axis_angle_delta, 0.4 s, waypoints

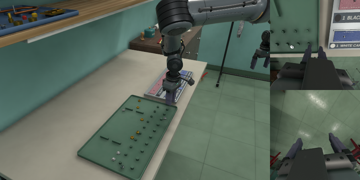R 527 -268 46, 0 0 -100, 0 -100 0, 94. L 276 473 49, 0 0 -100, 62 -78 0, 25. Base. Camera -502 835 627, 83 -19 -52, -23 -97 -1

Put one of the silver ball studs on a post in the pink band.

right position: 0.0 0.0 0.0
left position: -7.6 4.6 -0.8; rotation: -0.01 0.00 1.00 25.4; gripper: 2.2
base: 0.0 0.0 0.0
